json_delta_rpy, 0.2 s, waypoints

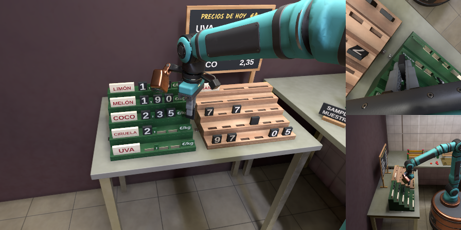R 484 377 93, 0 -1 -100, -97 23 0, 10. Camera -169 280 526, 80 20 -57, 25 -97 2

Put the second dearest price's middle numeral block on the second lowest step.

{"arm": {"position": {"x": -39.5, "y": 84.4, "z": -26.0}, "rotation": {"roll": 0.6, "pitch": 0.4, "yaw": 34.5}, "grip": 0.00}}
